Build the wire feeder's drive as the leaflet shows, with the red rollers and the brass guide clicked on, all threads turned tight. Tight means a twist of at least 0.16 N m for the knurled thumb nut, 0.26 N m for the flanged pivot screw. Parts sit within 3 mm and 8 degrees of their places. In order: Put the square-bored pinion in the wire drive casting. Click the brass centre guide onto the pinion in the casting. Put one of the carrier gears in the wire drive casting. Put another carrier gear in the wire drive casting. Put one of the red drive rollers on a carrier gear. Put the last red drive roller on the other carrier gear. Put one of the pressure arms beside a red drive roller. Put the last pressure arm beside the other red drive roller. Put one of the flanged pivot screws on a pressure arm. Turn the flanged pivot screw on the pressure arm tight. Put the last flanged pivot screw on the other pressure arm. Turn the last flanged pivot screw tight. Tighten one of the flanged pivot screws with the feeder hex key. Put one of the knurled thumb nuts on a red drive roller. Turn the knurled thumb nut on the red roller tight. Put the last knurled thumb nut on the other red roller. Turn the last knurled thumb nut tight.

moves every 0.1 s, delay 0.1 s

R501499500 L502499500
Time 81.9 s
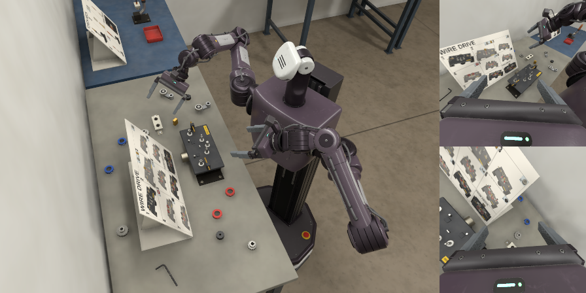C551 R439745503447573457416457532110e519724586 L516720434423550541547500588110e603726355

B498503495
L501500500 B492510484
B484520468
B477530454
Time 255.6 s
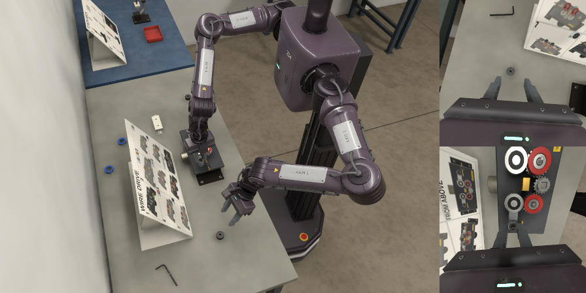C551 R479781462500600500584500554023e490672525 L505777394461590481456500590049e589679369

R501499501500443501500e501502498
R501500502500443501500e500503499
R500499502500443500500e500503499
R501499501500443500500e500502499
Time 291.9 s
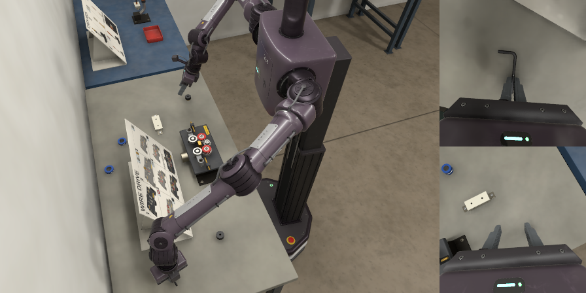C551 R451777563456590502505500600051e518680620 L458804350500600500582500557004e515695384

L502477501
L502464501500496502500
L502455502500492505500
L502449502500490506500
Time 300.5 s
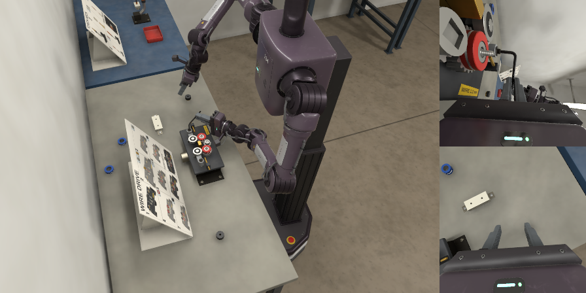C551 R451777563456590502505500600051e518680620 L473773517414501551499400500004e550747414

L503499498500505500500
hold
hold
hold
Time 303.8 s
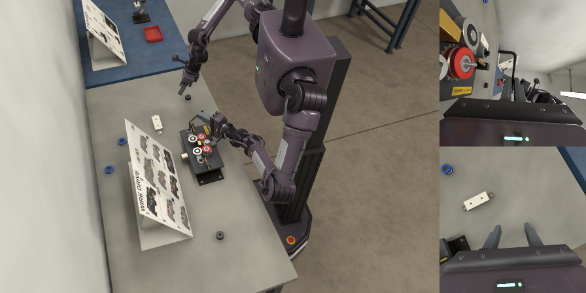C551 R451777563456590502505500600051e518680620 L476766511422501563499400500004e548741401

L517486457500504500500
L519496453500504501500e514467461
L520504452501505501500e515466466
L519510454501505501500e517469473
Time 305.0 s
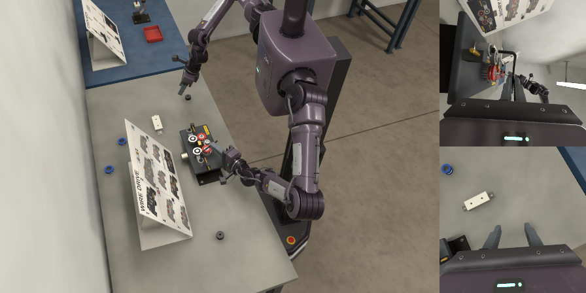C551 R451777563456590502505500600051e518680620 L491771473431501572499400501004e560716374

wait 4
L501501499500501500500
L501503498
L501503498
L501503499
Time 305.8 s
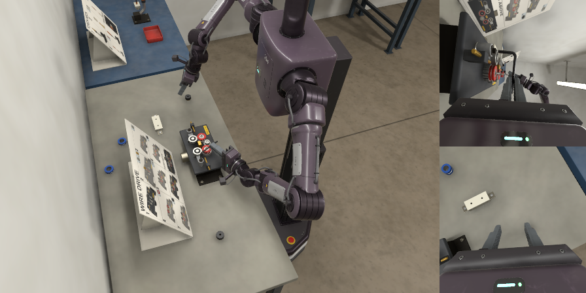C551 R451777563456590502505500600051e518680620 L490772473431501573499400501004e560716374

L501503499
L501503500
hold
hold
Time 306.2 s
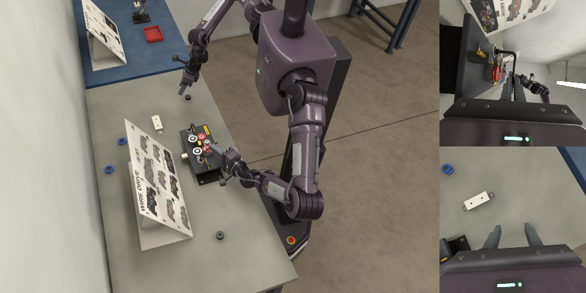C551 R451777563456590502505500600051e518680620 L490773473431501573499400501004e560717375

hold
L502500498500502500500
L503500497500504500500
L503500497500507500500
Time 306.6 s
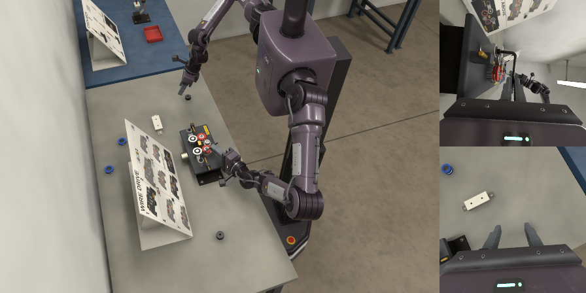C551 R451777563456590502505500600051e518680620 L491774473433501574499400501004e560717374

L504500496500508500500
L504500495500509500500
L505500495500510499500
L505500494499510499500
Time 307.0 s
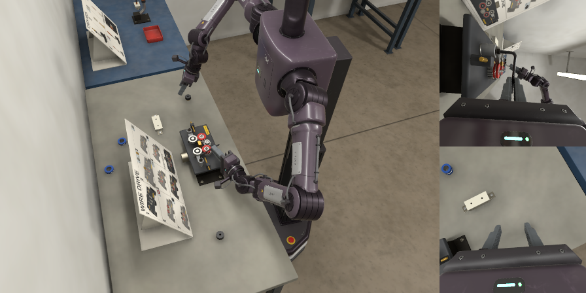C551 R451777563456590502505500600051e518680620 L492773471443501582499400500004e559713372

L505500494499510500500
L505500494500510500500
L504500494500508500500
L504500495500506500500
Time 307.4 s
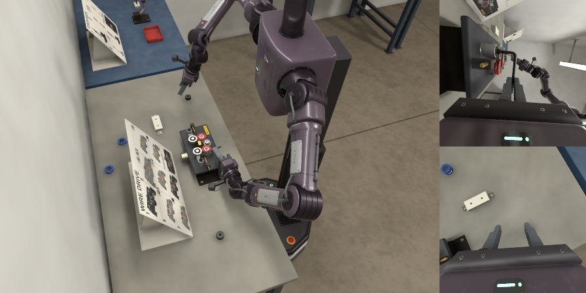C551 R451777563456590502505500600051e518680620 L493773469456501590499400501004e557710371

L503500495500504500500
L503500496500502500500
hold
hold
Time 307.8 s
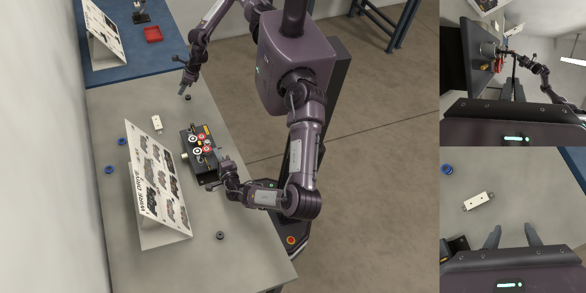C551 R451777563456590502505500600051e518680620 L493773468461501592499400501004e556709370

L502500498500498500500
L501500500500496500500
L500500501500494500500
L499500503500493500500
L499500503500494500500
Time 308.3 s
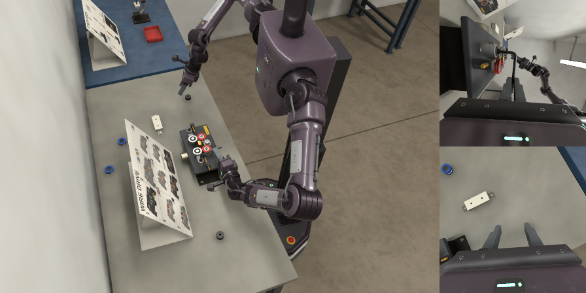C551 R451777563456590502505500600051e518680620 L493774469457501590499400501004e557709371

L499499502500496500500
hold
hold
L501498500
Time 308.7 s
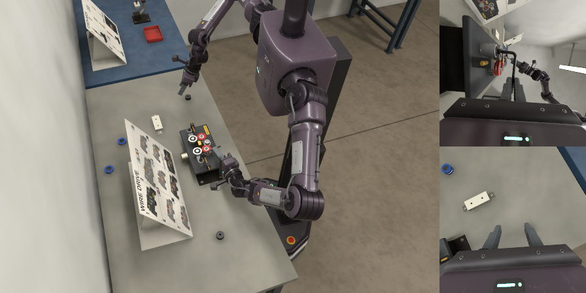C551 R451777563456590502505500600051e518680620 L493774470451502587499400501004e558711371

L501496500
L501493501
L501492501
L501495500
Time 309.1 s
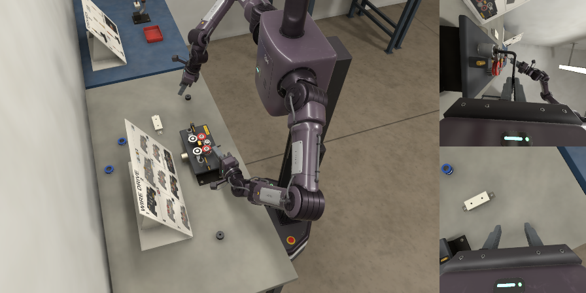C551 R451777563456590502505500600051e518680620 L493772470451502587499400501004e558710371

hold
hold
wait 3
L502500500500499500500
hold
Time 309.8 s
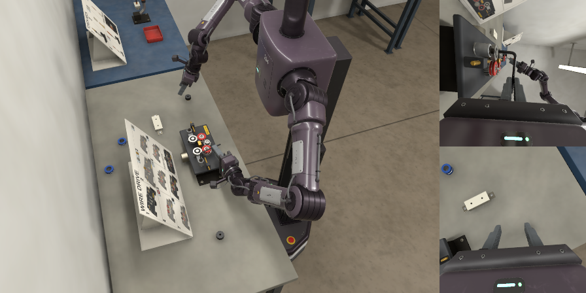C551 R451777563456590502505500600051e518680620 L493771470451501587499400501004e558709370

hold
hold
L501491499
L501484499
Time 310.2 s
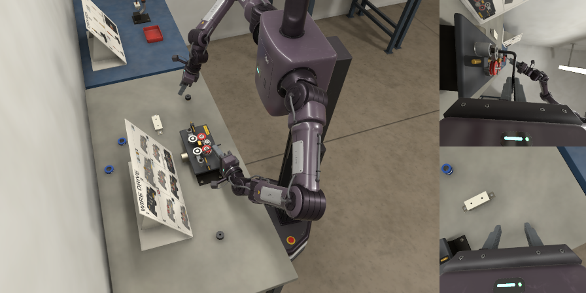C551 R451777563456590502505500600051e518680620 L493771470450502587499400501004e559709370

L501482500
L501485500
L501491500
hold
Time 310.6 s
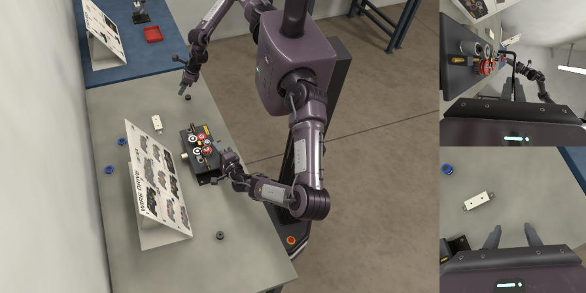C551 R451777563456590502505500600051e518680620 L493764470450502587499400501004e561705368

hold
L501499500
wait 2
B500497503
B500488511
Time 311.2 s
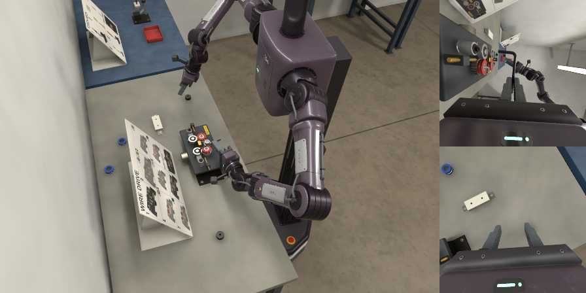C551 R451777563456590502505500600051e518680620 L493764470450502587499400501004e561705368

B501475521
B502464531
B502455540
B502449545
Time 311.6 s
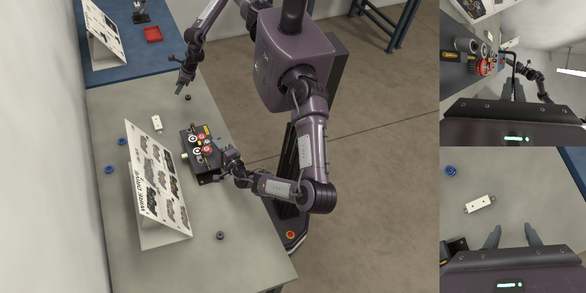C551 R446776564456590500499500600051e508680626 L493764474445501583499400501004e566705377

B503447546
B503450544
B502455540
B501463534
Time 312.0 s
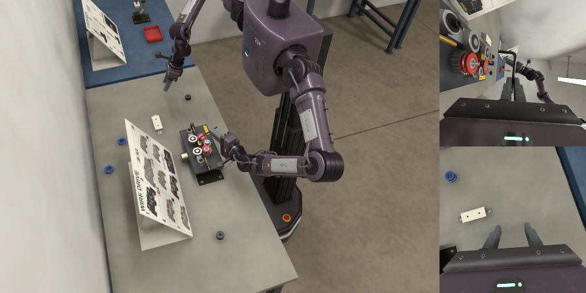C551 R430777570457590493485501599051e484680638 L489763487434502575499400501004e576705400

B501474524
B501486513
hold
hold
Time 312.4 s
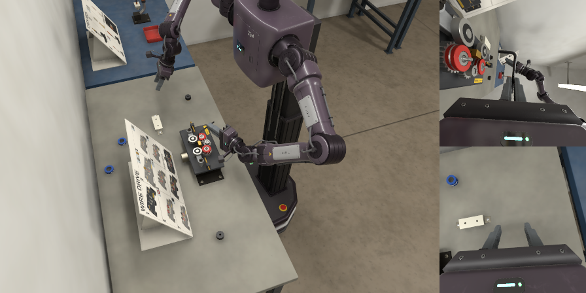C551 R422777571457590490477501597051e470680643 L487763493428502570499400501004e581704413

hold
hold
hold
hold
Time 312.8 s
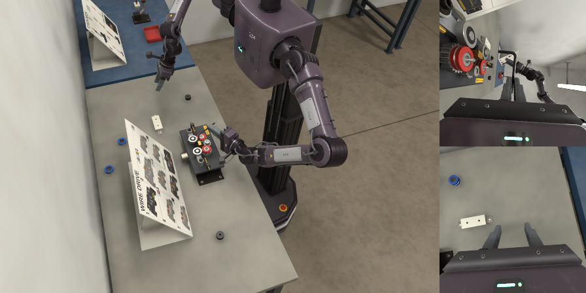C551 R423777569457590490477500597051e471680643 L488764491428501570499400501004e581705413

hold
hold
hold
L495499505500493500500
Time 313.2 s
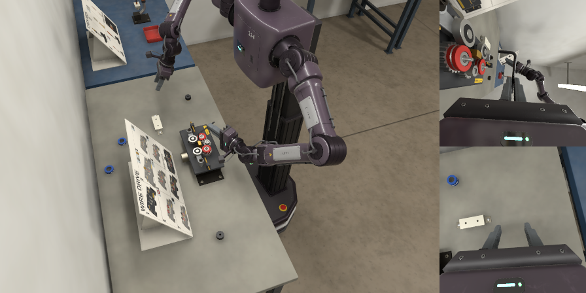C551 R422777570457590490477500597051e471680643 L487763492428502570499400501004e581705413

L487499512500485500500
L480499519500477500500
L475500523499470499500
L472499525500466499500
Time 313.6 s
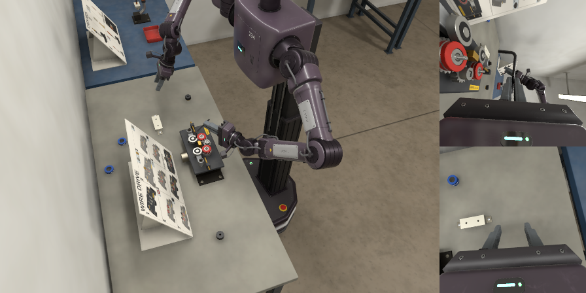C551 R422777570457590490477500597051e471680643 L482763497416501554499400501004e579713416

L472500525500465499500e489571565
L474503523500466498500e491567582
L476507521500468498500e487554591
L477508521500470499500e484539597
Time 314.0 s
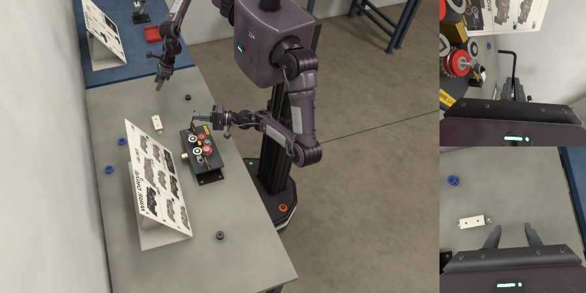C551 R422777570457590490477500597051e471680643 L469764508400503506497400500004e574741442

L478509520501471499500e487523602
L483510516501476498500e492508592
L492512509500486498500e499499559
L498511503500495499500e503498528
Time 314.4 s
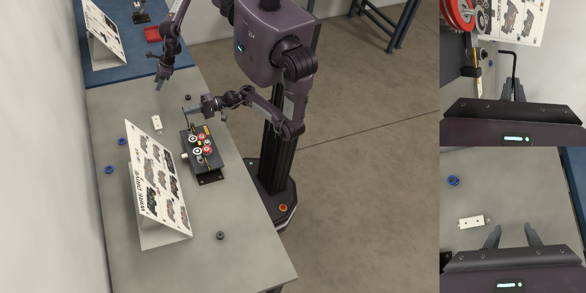C551 R422777570457590490477500597051e470680643 L459768516406505465496400497004e569752484

L501506499e503499511
Le500499503
hold
hold
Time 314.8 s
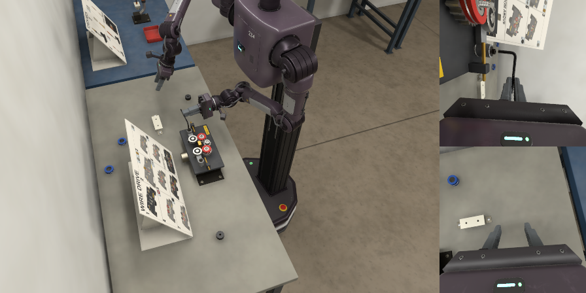C551 R422777570457590490477500597051e470680643 L458771517408506461495400497004e570751491

hold
hold
hold
hold
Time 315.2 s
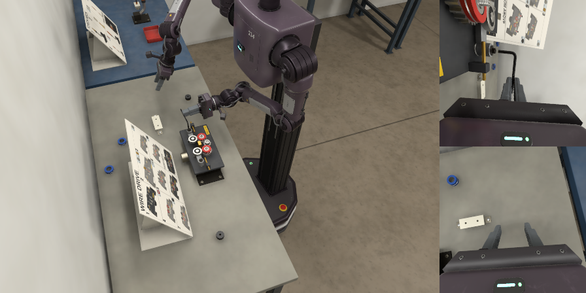C551 R422777570457590490477500597051e470680643 L458771517408506461495400497004e570751491

L501499500
hold
hold
hold
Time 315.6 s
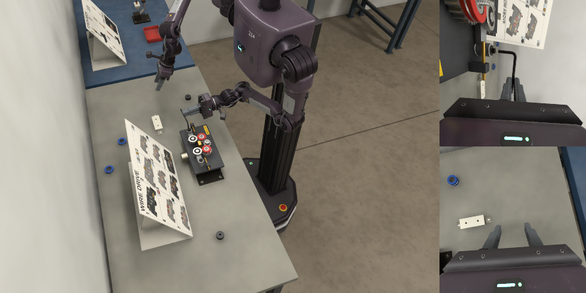C551 R422777570457590490477500597051e470680643 L458771517408506461495400497004e570751491

L502499499
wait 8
L502499499
hold
hold
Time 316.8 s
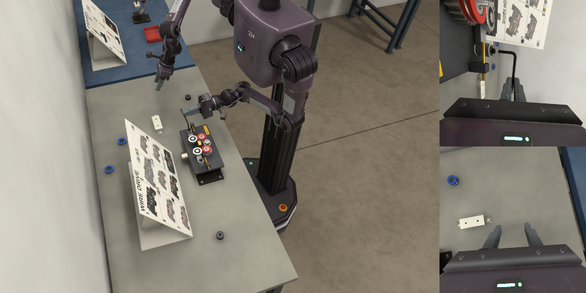C551 R422777570457590490477500597051e470680643 L458771517408506461495400497004e570751491

hold
L502501500
L503502500499499501500e504499508
L503502500e506499510
L502502500e504499507
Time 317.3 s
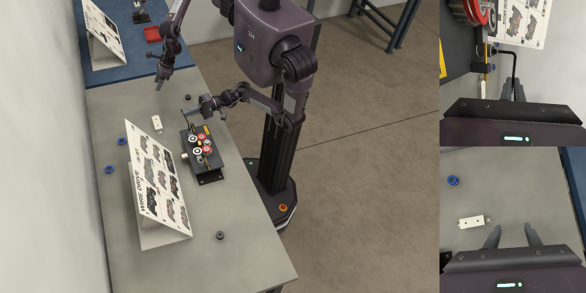C551 R422777570457590490477500597051e470680643 L459772517408505460496400498004e571751492

L502503499e503498505
L501503499e503498505
hold
hold
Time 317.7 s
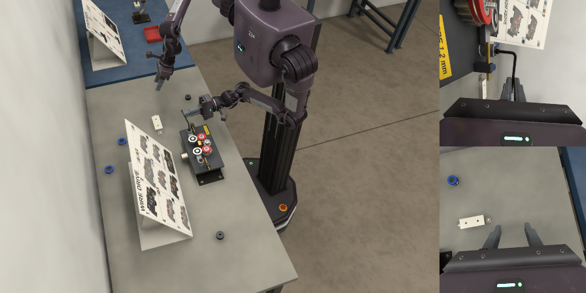C551 R422777570457590490477500597051e470680643 L459773518408504460496400498004e573751495

hold
L503500499501502500500
L504500500500504500500
L505500500500506500500
L506500501500508500500
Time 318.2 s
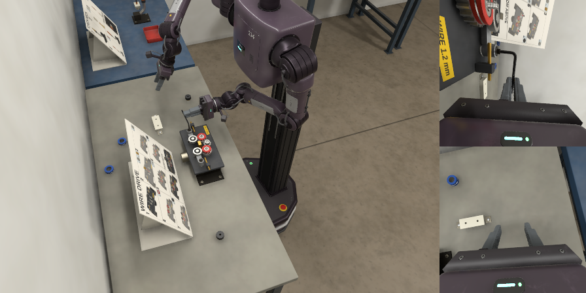C551 R422777570457590490477500597051e470680643 L459773518407505463496400498004e574751492

L507500501500509500500
L507499501500510500500
L507499500500510500500
L507499500500510500500
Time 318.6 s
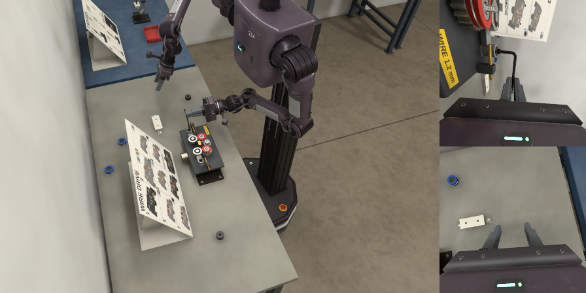C551 R422777570457590490477500597051e470680643 L461773518403505477495400499004e578751482

L507500500500509500500
L507500500500508500500
L506500499500506500500
L505500499500503500500
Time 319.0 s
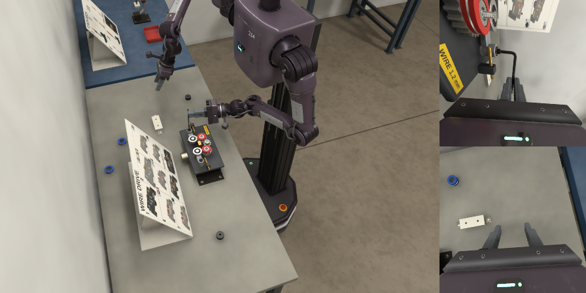C551 R422777570457590490477500597051e470680643 L464773519400505491495400499004e581750471

L503500499500501500500
hold
hold
L503499499500502500500
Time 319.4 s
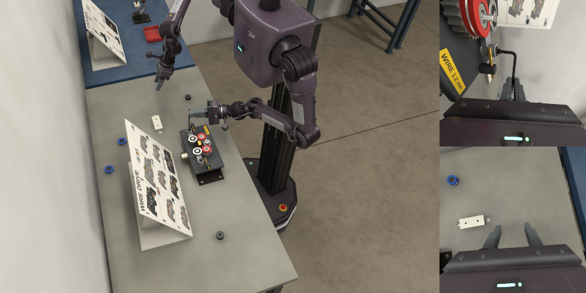C551 R422777570457590490477500597051e470680643 L465773519400505495495400500004e581749468

L504499499500504500500
L505499499500506500500
L506499499500507500500
L505500499500507501500
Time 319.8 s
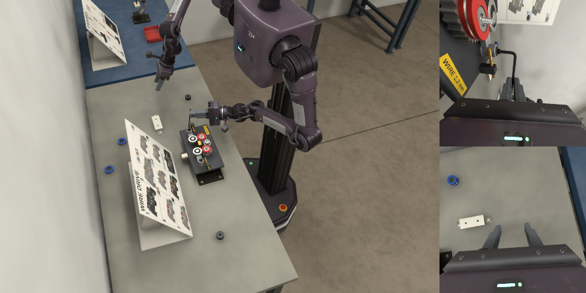C551 R422777570457590490477500597051e470680643 L466773519400505503495400500004e582748464

L504500499500505501500
L503500499500502500500
hold
hold
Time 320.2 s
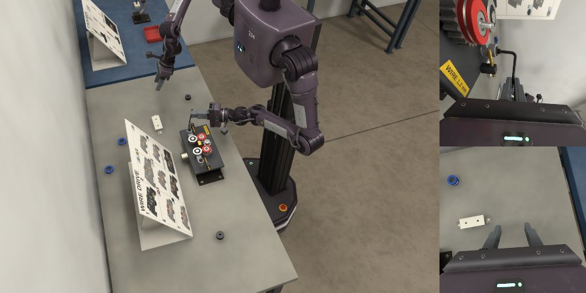C551 R422777570457590490477500597051e470680643 L467773519401505509495400500004e582747458

L503499499500502500500
L504499499500504500500
L505499498500506500500
L505499498500508500500
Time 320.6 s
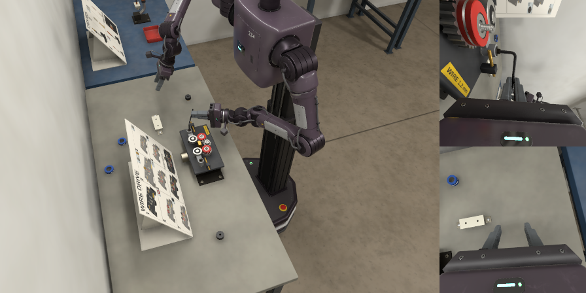C551 R422777570457590490477500597051e470680643 L468773519401505514495400500004e582746456

L505500498500506500500
L504500499500504500500
hold
hold
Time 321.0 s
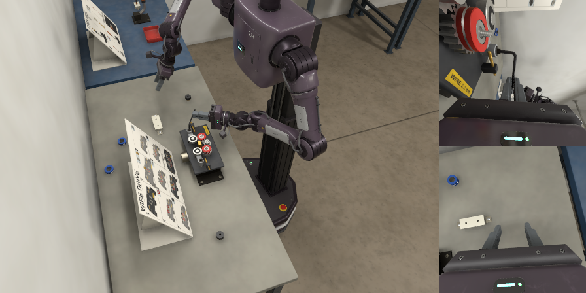C551 R422777570457590490477500597051e470680643 L469773519403505523495400501004e582743449

L502499499500502500500
L504499498500505500500
L505499498500507501500
L505499498500507501500
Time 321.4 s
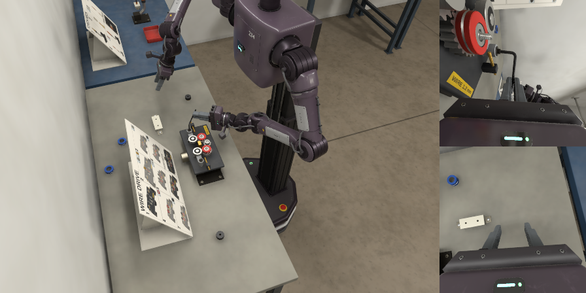C551 R422777570457590490477500597051e470680643 L470773518404505528495400501004e582742447

L504499498500506500500
L503500498500504500500
L502500499500502500500
hold
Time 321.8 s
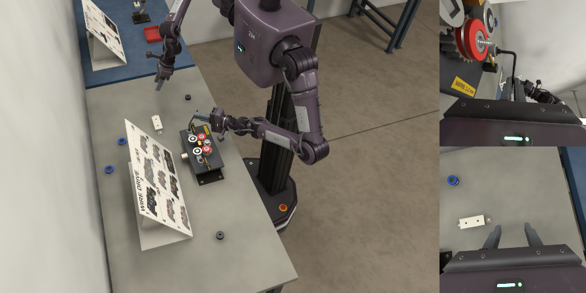C551 R422777570457590490477500597051e470680643 L471773518407505536495400501004e582739442

hold
L502499499500502500500
L504499498500505500500
L504499498500507501500
L505499498500507501500
